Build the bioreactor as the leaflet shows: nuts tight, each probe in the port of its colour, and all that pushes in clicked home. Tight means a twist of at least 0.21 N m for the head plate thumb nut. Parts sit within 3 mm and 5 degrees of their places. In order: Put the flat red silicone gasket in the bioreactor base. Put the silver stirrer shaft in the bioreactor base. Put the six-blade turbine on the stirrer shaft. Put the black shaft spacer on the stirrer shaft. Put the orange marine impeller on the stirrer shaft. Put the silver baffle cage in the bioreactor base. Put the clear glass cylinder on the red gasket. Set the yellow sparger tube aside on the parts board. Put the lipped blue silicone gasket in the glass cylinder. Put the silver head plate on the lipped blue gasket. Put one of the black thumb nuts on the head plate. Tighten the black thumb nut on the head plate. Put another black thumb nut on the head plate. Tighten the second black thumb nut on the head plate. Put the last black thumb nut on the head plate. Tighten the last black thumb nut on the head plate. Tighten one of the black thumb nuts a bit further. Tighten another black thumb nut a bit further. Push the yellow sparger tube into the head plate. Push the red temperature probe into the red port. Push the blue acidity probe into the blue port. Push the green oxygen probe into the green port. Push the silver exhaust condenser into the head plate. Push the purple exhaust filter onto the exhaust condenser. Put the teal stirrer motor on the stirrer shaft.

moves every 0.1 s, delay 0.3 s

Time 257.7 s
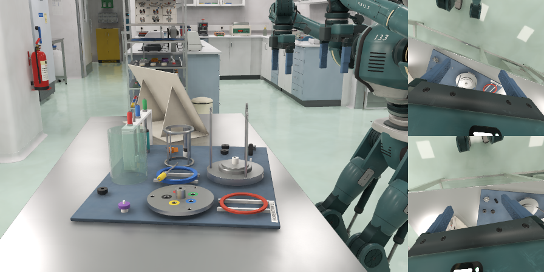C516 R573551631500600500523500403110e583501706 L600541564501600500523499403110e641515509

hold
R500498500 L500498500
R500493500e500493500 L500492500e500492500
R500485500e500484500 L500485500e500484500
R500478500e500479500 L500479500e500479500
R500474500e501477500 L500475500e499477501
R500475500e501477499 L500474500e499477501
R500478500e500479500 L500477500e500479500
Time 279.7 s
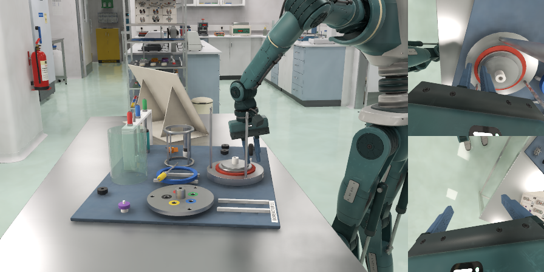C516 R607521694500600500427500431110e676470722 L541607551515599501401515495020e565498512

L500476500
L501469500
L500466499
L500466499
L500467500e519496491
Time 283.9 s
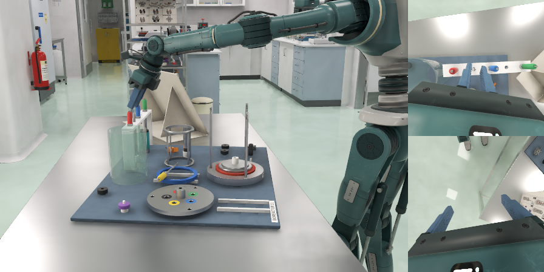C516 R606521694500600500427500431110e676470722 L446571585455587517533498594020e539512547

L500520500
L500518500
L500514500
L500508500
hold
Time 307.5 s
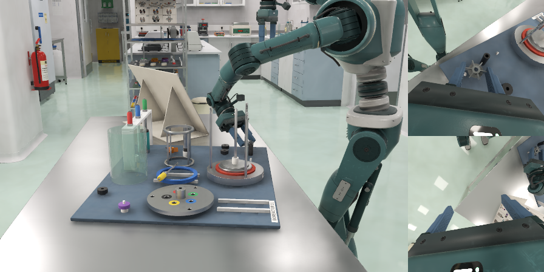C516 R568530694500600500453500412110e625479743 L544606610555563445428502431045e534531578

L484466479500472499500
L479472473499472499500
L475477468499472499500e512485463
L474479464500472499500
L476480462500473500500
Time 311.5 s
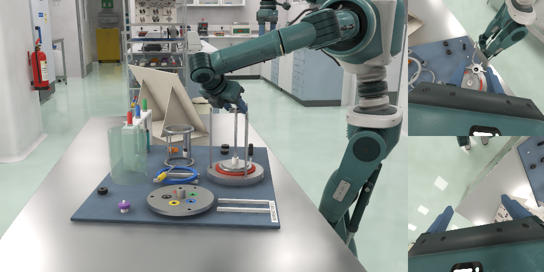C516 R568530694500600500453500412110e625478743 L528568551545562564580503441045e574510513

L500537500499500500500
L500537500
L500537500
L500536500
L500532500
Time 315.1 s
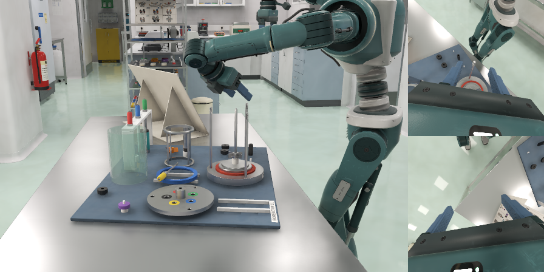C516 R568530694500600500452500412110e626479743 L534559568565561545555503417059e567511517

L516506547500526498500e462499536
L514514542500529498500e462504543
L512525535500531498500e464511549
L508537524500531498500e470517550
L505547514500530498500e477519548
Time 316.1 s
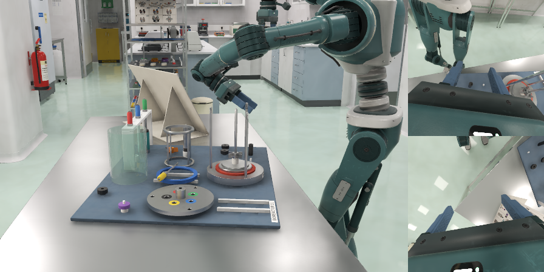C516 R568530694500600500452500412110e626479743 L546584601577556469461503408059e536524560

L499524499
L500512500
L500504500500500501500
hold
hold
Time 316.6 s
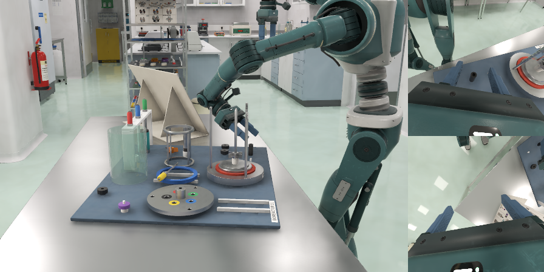C516 R568530694500600500453500412110e626479743 L545604599570555454444502417059e536533569

L500499500
hold
hold
hold
L500505500500500500473
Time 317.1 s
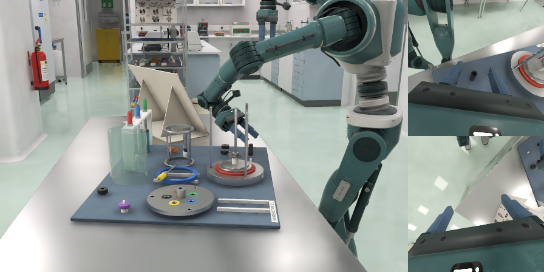C516 R568530694500600500453500412110e626479743 L546604600569555454444502417059e536532569

L500511499
L501515500
L500516500
L500515500
L500512500
L500506500500500501500
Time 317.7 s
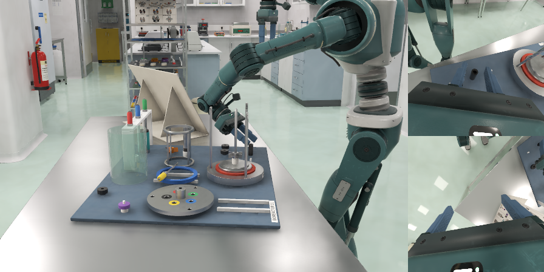C516 R568530694500600500452500412110e626479743 L546608600570555454444502417032e536536571

hold
hold
hold
L500500500500500500468
hold
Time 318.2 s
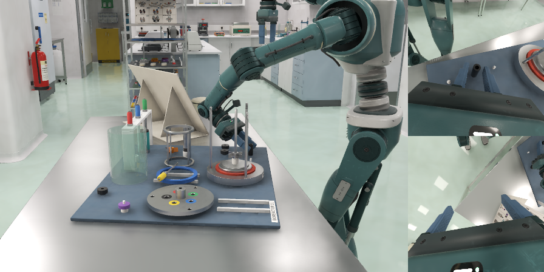C516 R568530694500600500453500412110e626479743 L546612599569556454444501417032e537537573

hold
hold
hold
hold
L500495500500499500500
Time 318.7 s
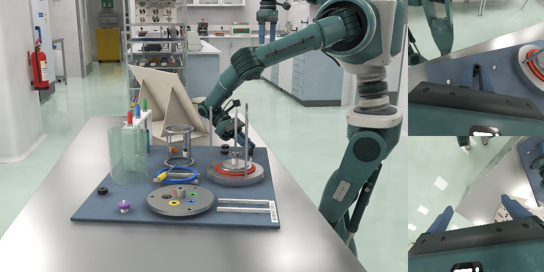C516 R568530694500600500453500412110e626479743 L546612599569556454444501417014e537537573

L501487500500498500500
L501475501500494500500
L501462503500486500500
L499453501500479500500
L495451496500475499500
L489455489500474499500e509476460
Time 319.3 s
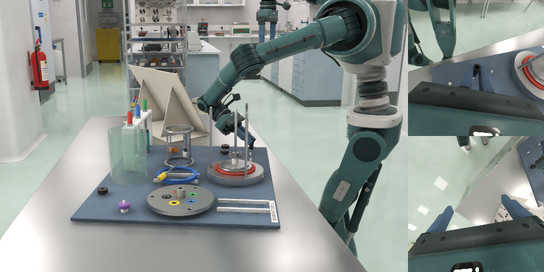C516 R568530694500600500453500412110e626479743 L546602600573556461453501412014e536532566

L482460482500473499500e512477461
L476467476500473499500
L472473471500474499500
L471477466500475499500
L473478463500474500500
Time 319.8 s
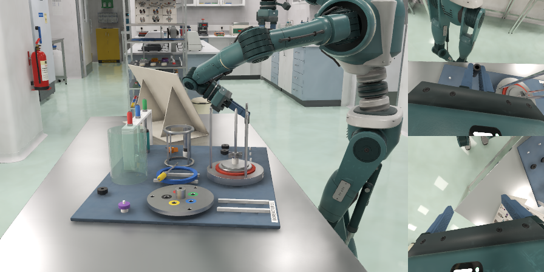C516 R568530694500600500452500412110e626479743 L538579593583555500499502400014e542520545

L478477461500474500500
L485476460500474500500
L493476458500474500500
L500475457500474500500
L506477459500476500500
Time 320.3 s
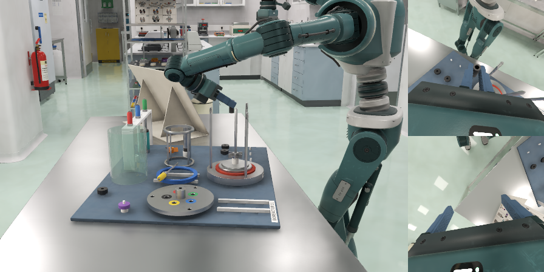C516 R568530694500600500453500412110e626479743 L525567573574555539546502411014e553515529

L509482464500478500500
L508492473500483499500
L505504483500491499500
L502510493500497500500
L500506498500499500500
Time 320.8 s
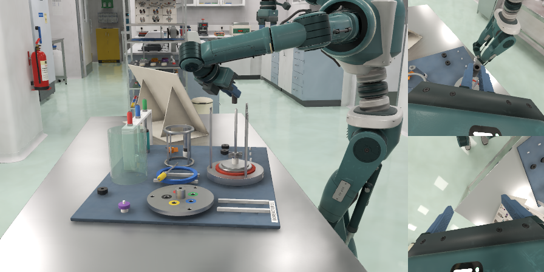C516 R568530694500600500453500412110e626479743 L528556553551555566578502438014e572511514

hold
hold
hold
hold
hold
hold
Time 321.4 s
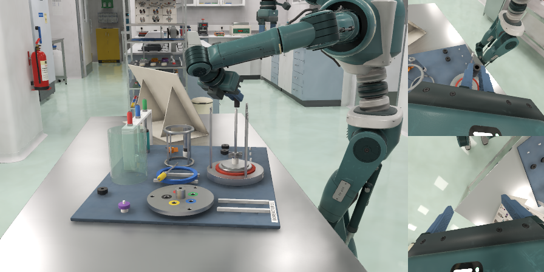C516 R568530694500600500453500412110e626479743 L528559551549555568580501440014e573511513

L500501500
L499503500
L498504500
L499505500
L500505500500500501500
L500505500
L500505500
L500505500
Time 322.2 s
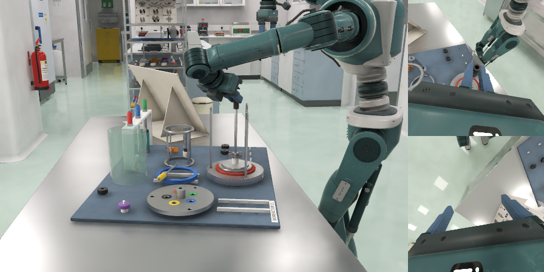C516 R568530694500600500453500412110e626479743 L528561551549555568580502440014e573511514

L500503500
hold
hold
L500506500
L500513500
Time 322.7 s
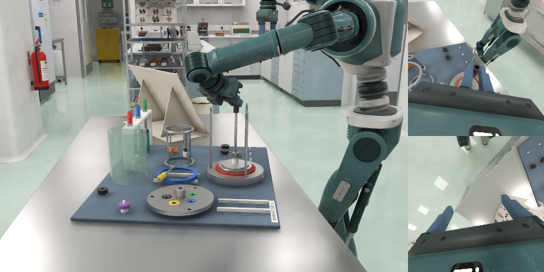C516 R568530694500600500453500412110e626479743 L528563551549555568580502440014e572511514

L499522500
L499529500
L500534500
L500534500
L500534500
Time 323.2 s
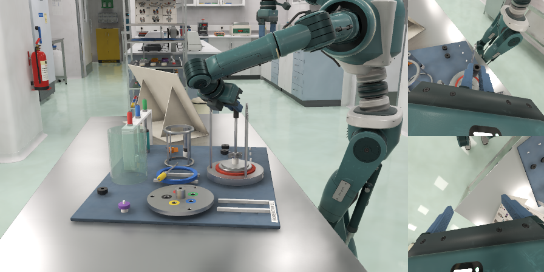C516 R568530694500600500453500412110e626479743 L528569551549555568580502440014e569513516

L500533500
L500528500
L500522500e488506509
L499514500
L499508500
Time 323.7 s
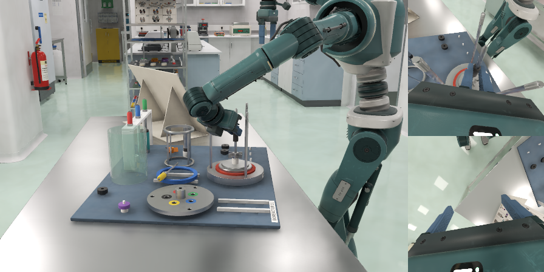C516 R568530694500600500453500412110e626479743 L528588551549555568580502440014e562517521

hold
hold
hold
L500500500500500500518
hold
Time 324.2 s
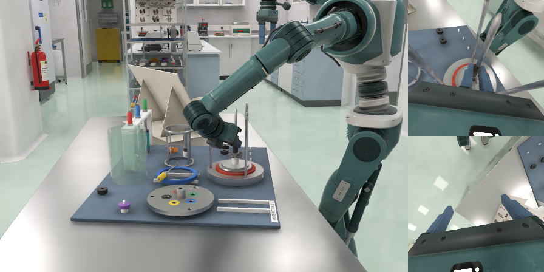C516 R568530694500600500453500412110e626479743 L527593551549555568580502440014e560519523

hold
hold
hold
hold
L500496500
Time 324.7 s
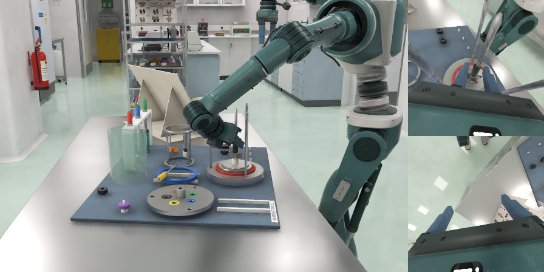C516 R568530694500600500452500412110e626479743 L527593551549555568580502440032e560519523

L500488500
L500479499
L500472500
L500468500
L500467500
L500467500
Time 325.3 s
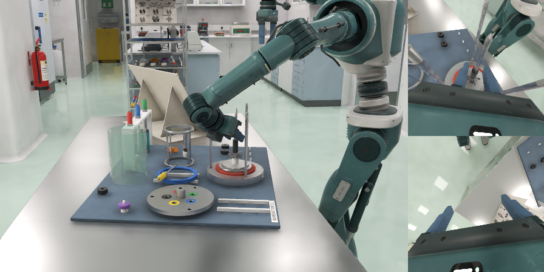C516 R568530694500600500453500412110e626479743 L528585551549555568580502440032e564515520

L500467500
L501467500499500500500
L501466500498500501500
L498471502496500503500
L493482506493501506500
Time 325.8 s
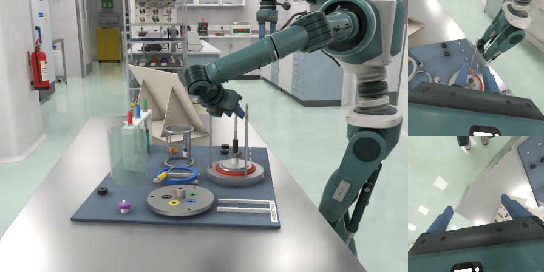C516 R568530694500600500453500412110e625479743 L528565551549556567580502440032e571511515

L487494514489502509500
L479504524485502512500
L473511532482502514500
L469515536481502515500
L467517537481502516500
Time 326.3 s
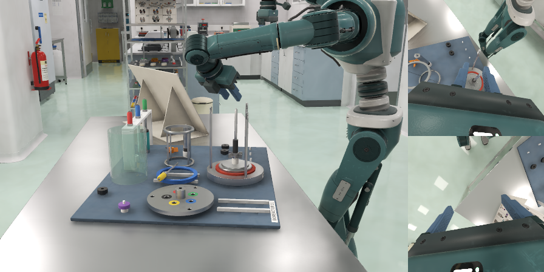C516 R568530694500600500453500412110e625479743 L523560557541572555579502438032e572510514

L466518537482502516500
L466518537482501516500e469501523
L467518537482501516500e467500528
L467517537482502516500e468500532
L467517537482502516500
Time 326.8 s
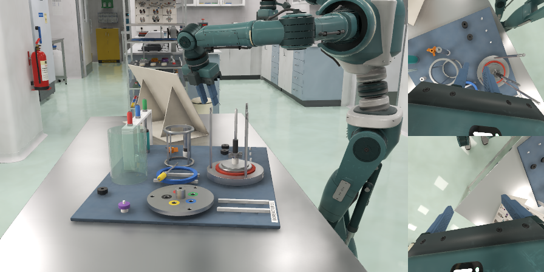C516 R568530694500600500453500412110e625478743 L505569576519595525576502435032e558512524

L466517537482502517500
L467518536482502517500
L468521534482502518500
L470525530481502518500
L474530524480502518500
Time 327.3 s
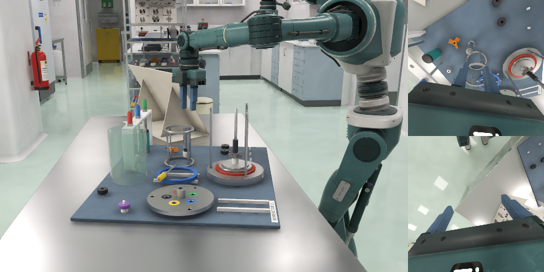C516 R568530694500600500453500412110e626479743 L487578597491599493573502432032e541513545

L480536516481502518500
L488541507484502516500
L494544500487501513500
L498539497491501509500
L500529498
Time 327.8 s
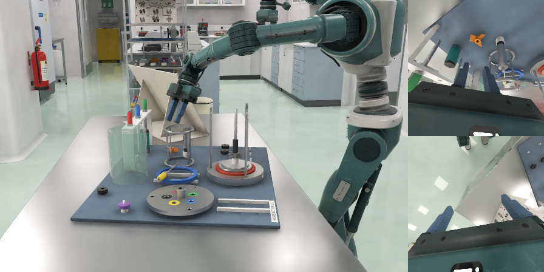C516 R568530694500600500453500412110e626479743 L475595608461584463570501429032e533521570

L500517498
hold
L500502499
hold
hold
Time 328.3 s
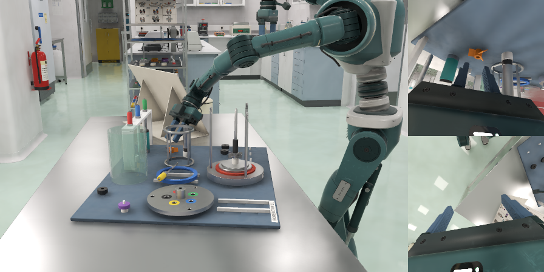C516 R568530694500600500453500412110e626479743 L475608608454578457570501429032e534528576

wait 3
L500507500
L500515499500499499500
L500518499
L500515500500500500500
L501509501
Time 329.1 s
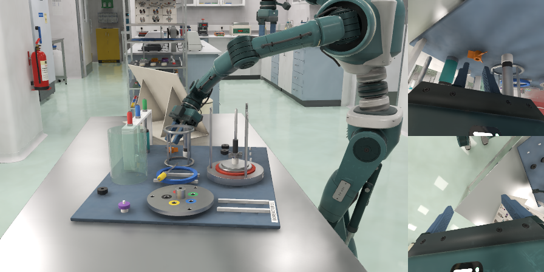C516 R568530694500600500452500412110e626479743 L475611607455578456570501429032e534530577

hold
L500500500
hold
L500500500500500500468
L500500500
hold
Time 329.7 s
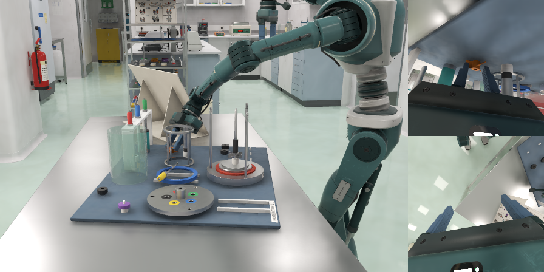C516 R568530694500600500453500412110e626479743 L475616607455578456570501429032e534532579

hold
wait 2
L500499500
L500491500
L500481500
L500466499
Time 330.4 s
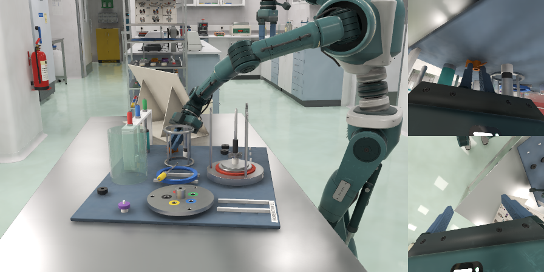C516 R568530694500600500453500412110e626479743 L475616607455578456570501429016e534532579

L501455498500501500500
L506450493500503500500e498468473
L512451486500505500500
L519456478500509500500
L524463471499512499500
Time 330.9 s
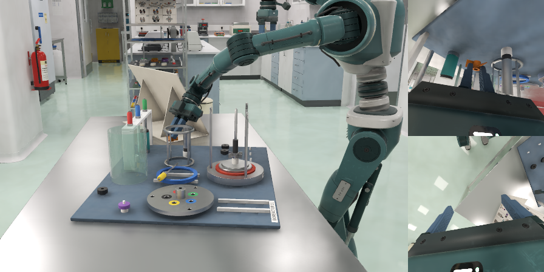C516 R568530694500600500452500412110e626479743 L476597606454578458568501427016e533521570

L529472465499513499500
L531477463500514500500
L533480462500516500500
L534482462499516500500
L534482463499516500500
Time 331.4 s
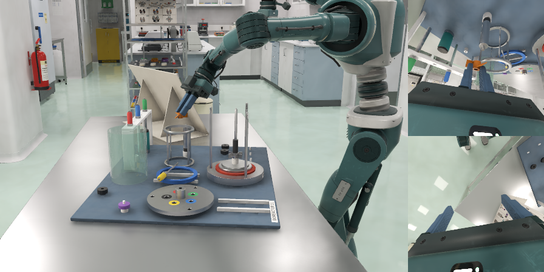C516 R568530694500600500453500412110e626479743 L489578591445578469551502414016e543511542

L534482463500516500500
L534481463500516499500
L534481463500516499500
L534482463500516500500
L534483463500515500500e590510485
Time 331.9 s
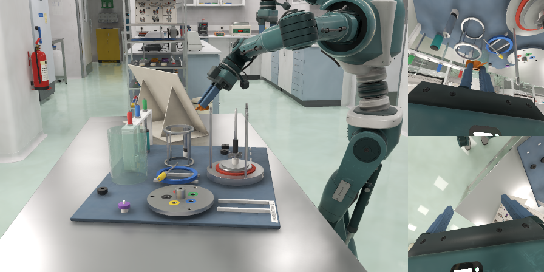C516 R568530694500600500452500412110e626479743 L506568573438577485525502403016e575513513

L531486465499514500500e584507495
L527492470500513500500e571502504
L518502480500509500500
L509510489499504500500
L503510496
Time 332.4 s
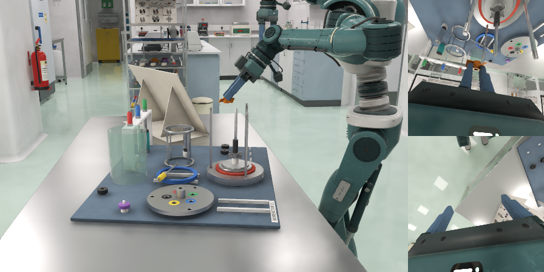C516 R568530694500600500453500412110e626479743 L525558553435576504495501400016e620517506

hold
hold
hold
hold
hold
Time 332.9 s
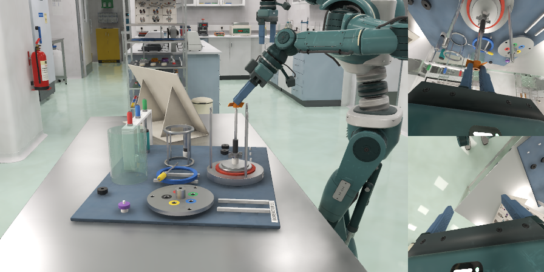C516 R568530694500600500452500412110e625479743 L527561550435576505492500400016e625516507

hold
L500500500501501500500
hold
L500500499501500501500
hold
L500500500501500501500
L500500500501500501500
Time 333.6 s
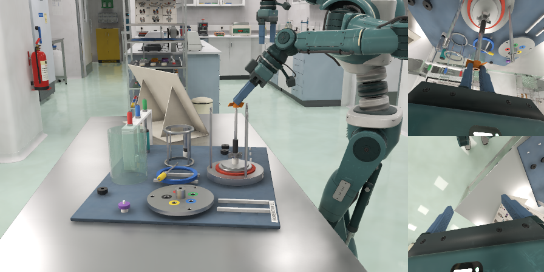C516 R568530694500600500452500412110e626479743 L527561550435576507491501400016e626516507

L500501500501500501500
L500501500501500501500
hold
L500501500501500500500
L500503500
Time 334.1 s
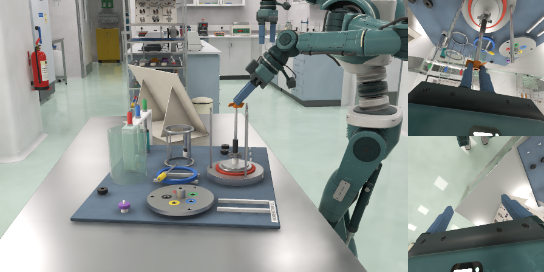C516 R568530694500600500453500412110e626479743 L527561550433574508491503400016e627516507

L500504500
L500505500
L500505500
L500505500
L500505500
